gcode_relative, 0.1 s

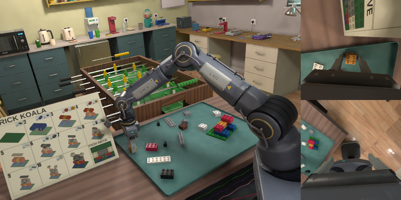R 376 -34 381, 0 0 -100, 0 -100 0, 110. L 173 727 23, 0 0 -100, 81 58 0, 48. Base. Camera -637 341 642, 86 29 -41, 28 -96 -10

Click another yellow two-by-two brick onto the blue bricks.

T2 G91 G1 X0.1 Y0.0 Z0.0 A-0.1 B0.2 C0.0 S8.3
